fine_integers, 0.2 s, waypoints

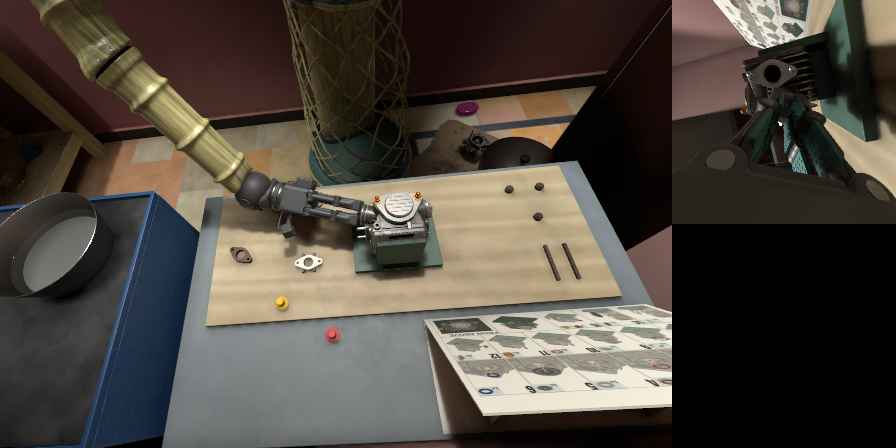R 758 -305 103, 63 78 1, -39 32 -86, 13. Camera 1078 -404 670, -48 9 -87, 36 93 -10
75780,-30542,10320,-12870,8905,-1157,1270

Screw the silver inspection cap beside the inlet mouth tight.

75778,-30569,10281,-11405,10882,1373,825
